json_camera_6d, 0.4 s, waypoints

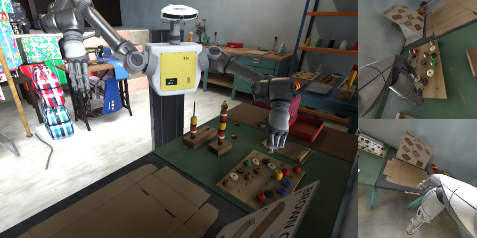R -341 -131 763, -1 89 45, 34 42 -84, 104, tips 9 -10 133, 25 112 135, 7 113 135, -11 113 131. L 340 110 789, -1 89 45, 28 -43 86, 20, tips 15 -25 122, 17 -76 124, 7 -47 80, -11 -43 72. Base. Camera 1305, 1 -90 -44
{"right": {"position": [-0.341, -0.131, 0.763], "rotation": [0.939, -0.143, 0.312, 0.343, 0.424, -0.838], "gripper": 0.104, "thumb": [0.009, -0.010, 0.133], "index": [0.025, 0.112, 0.135], "middle": [0.007, 0.113, 0.135], "ring": [-0.011, 0.113, 0.131]}, "left": {"position": [0.340, 0.110, 0.789], "rotation": [-0.960, -0.135, 0.247, 0.281, -0.426, 0.860], "gripper": 0.020, "thumb": [0.015, -0.025, 0.122], "index": [0.017, -0.076, 0.124], "middle": [0.007, -0.047, 0.080], "ring": [-0.011, -0.043, 0.072]}, "base": [0.000, 0.000, 0.000]}

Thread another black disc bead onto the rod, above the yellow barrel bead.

{"right": {"position": [-0.341, -0.130, 0.762], "rotation": [0.939, -0.142, 0.312, 0.343, 0.424, -0.838], "gripper": 0.104, "thumb": [0.009, -0.010, 0.133], "index": [0.025, 0.112, 0.135], "middle": [0.007, 0.113, 0.135], "ring": [-0.011, 0.113, 0.131]}, "left": {"position": [0.287, 0.115, 0.744], "rotation": [-0.757, -0.298, 0.581, 0.653, -0.331, 0.681], "gripper": 0.020, "thumb": [0.015, -0.025, 0.122], "index": [0.016, -0.076, 0.124], "middle": [0.007, -0.047, 0.081], "ring": [-0.011, -0.043, 0.072]}, "base": [0.000, 0.000, 0.000]}
